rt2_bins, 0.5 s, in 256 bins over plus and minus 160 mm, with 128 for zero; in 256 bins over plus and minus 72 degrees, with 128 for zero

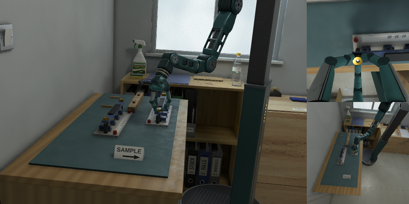R 265 445 947, 0 0 -100, -23 -97 0, 21, tips 0 -19 152, 16 9 152, -17 10 152. Base. Camera -369 1832 1409, 41 -87 -27, -90 -44 5

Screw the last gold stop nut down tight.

0 128 128 128 128 129 212 204 128 120 130 136 133 130 120 133 130 128 128 128
